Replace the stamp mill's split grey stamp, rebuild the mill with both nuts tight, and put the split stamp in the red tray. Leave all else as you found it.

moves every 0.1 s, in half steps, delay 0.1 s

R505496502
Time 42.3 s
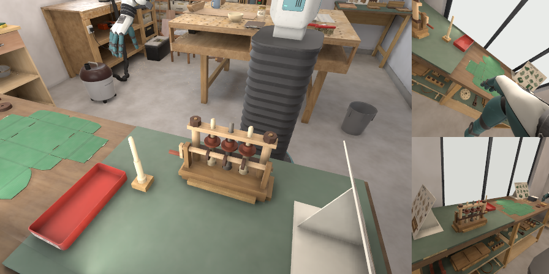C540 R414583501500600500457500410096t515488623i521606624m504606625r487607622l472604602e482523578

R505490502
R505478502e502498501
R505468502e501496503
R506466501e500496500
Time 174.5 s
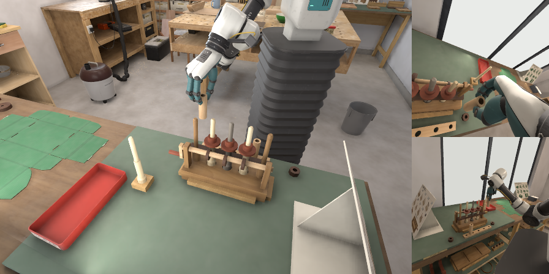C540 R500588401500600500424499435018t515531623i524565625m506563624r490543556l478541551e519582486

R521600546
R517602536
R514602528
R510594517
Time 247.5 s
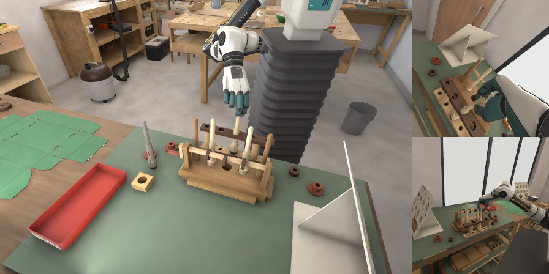C540 R528597401501600491510491401007t515537624i524560625m506559625r490540564l479539557e513580503

Rt501505499i499497499m500497499r500500497
Rt501506498r500500497l500500498
Rr500500497l500501498
Rt501508498i499496499m500496499l501501498
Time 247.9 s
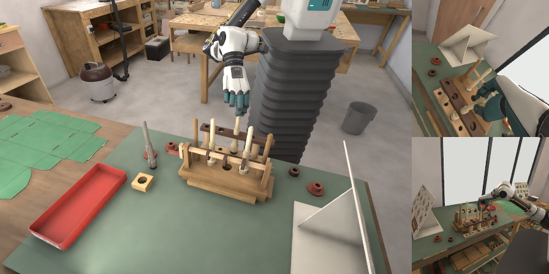C540 R528597401501600491510491401007t515537624i524560625m507558625r490540561l479539555e513580503

R503488499t500507498r500501497l501501498
R504470500l500501498
R504454500
R504448500
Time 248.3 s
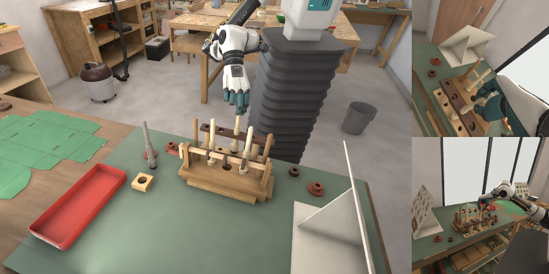C540 R528593401501600491510491401007t515537624i523559625m507558625r490541558l479541552e511578501

R503450499t500509498m499496498r499501499l500501499
R503454499t501510497i500495498m499495497
R501450498
R502438495t501511496i499494498m500494497r500501499
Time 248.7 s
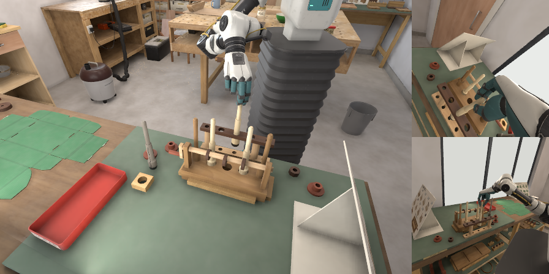C540 R528584401501600491510491401006t516537624i524559625m506557625r490542557l478542551e505572499

R499426487m500495498
R496422474
R490422463
R486424452
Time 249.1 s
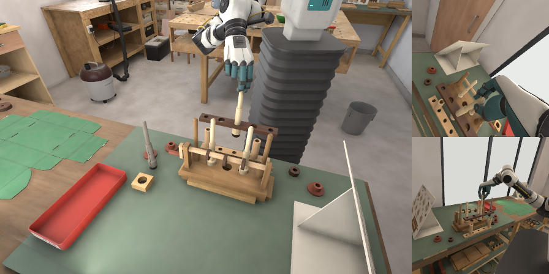C540 R526571397501600491510491401005t516538624i524560625m506556624r490542556l478542551e504568488

R486430446
R485430443
R485436443
R482442442
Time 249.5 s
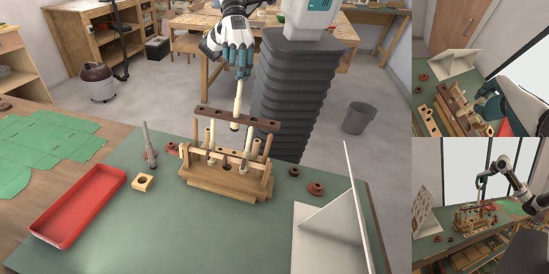C540 R523557387501600491510491401005t516538624i524560625m506556624r490542556l478542551e513567468

R485460445499498502500
R488478453
R491492470
R497494488
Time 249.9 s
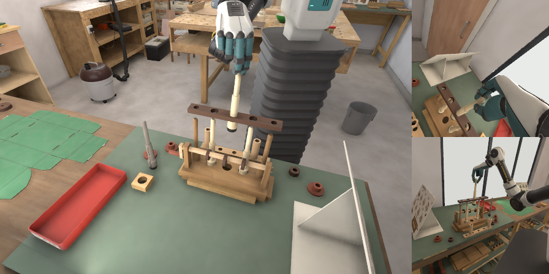C540 R519551375501600491511491401005t516538624i524560625m506556624r490542556l478542551e521564456

hold
hold
hold
Rt499510497i499493498m500496499
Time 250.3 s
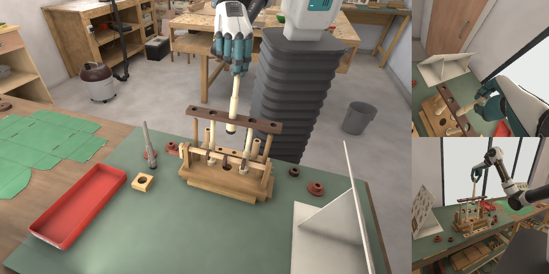C540 R519551375501600491511491401005t516538624i524560625m506556624r490542556l478542551e521564456

hold
hold
hold
hold
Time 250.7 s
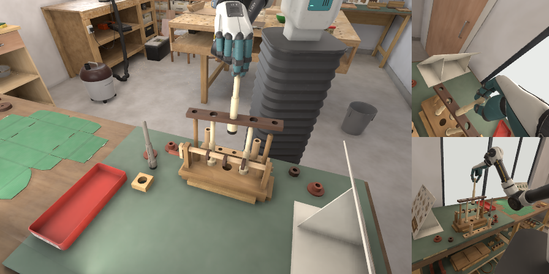C540 R519551375501600491511491401005t515537624i524559625m506557625r490542556l478542551e521564456

Rt501509497i499495498m500497498
Rt501508497
R502494505m500497499r500501500
Rt501509497
